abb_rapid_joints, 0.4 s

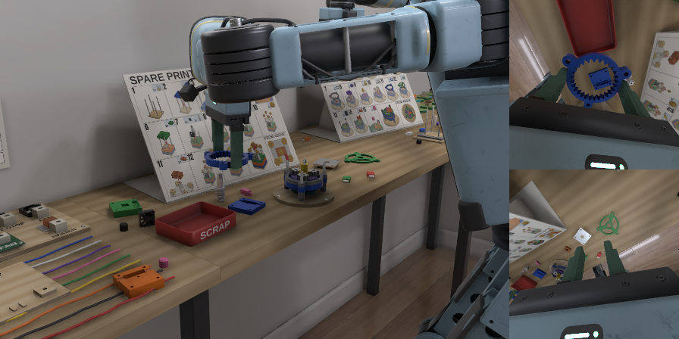R joints 110 68 -72 119 -80 106 -88, 396 -330 281, 1 1 -100, -63 -78 -2, 33. L joints 101 41 -87 106 -97 90 -66, 469 186 132, 0 1 -100, 76 -66 0, 83. Torso joints 465. Base. Camera -4 1097 429, 39 -87 -30, -91 -41 0
T_ROB_R: MoveAbsJ [110.0,67.7,-71.6,119.2,-79.9,105.7,-87.9], vmax, fine, tool0;
T_ROB_R: g_MoveTo 33.1;
T_ROB_L: MoveAbsJ [100.7,41.4,-87.0,106.1,-97.1,89.7,-66.3], vmax, fine, tool0;
T_ROB_L: g_MoveTo 82.9;
Set_torso [465.1];
Set_base [0.0,0.0,0.0];

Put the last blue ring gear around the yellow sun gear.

T_ROB_R: MoveAbsJ [110.8,70.8,-69.8,115.1,-79.8,109.3,-99.2], vmax, fine, tool0;
T_ROB_L: MoveAbsJ [99.3,27.6,-87.4,111.9,-98.4,91.4,-50.7], vmax, fine, tool0;
T_ROB_L: g_MoveTo 73.0;
Set_base [0.1,-0.3,0.0];
